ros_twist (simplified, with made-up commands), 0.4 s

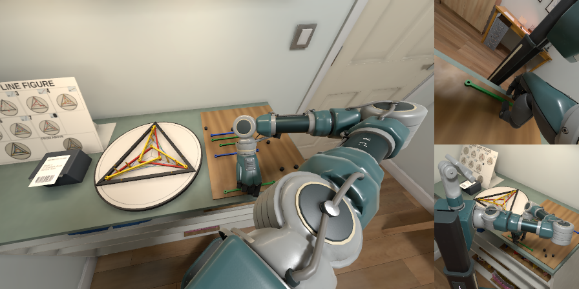R 168 -285 18, -8 7 -99, -77 63 11, 6, tips 17 32 106, 18 63 108, 6 43 74, -9 40 66, -21 39 59. Base. Head -45 51. Camera 104 -59 519, 44 -44 -78, -71 -71 0

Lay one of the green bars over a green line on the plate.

twist: {linear: {x: 0.001, y: -0.003, z: -0.032}, angular: {x: 0.00, y: 0.00, z: 0.00}}
gripper: {position: 0.006}
thumb: {thumb_x: 0.000, thumb_y: 0.000, thumb_z: 0.000}
index: {index_x: 0.000, index_y: 0.000, index_z: 0.000}
middle: {middle_x: 0.000, middle_y: 0.000, middle_z: 0.000}
ring: {ring_x: 0.000, ring_y: 0.000, ring_z: 0.000}
little: {little_x: 0.000, little_y: 0.000, little_z: 0.000}
cmd_vel: {linear: {x: 0.000, y: 0.000}, angular: {z: 0.000}}
head: {pan: 0.00, tilt: 0.00}
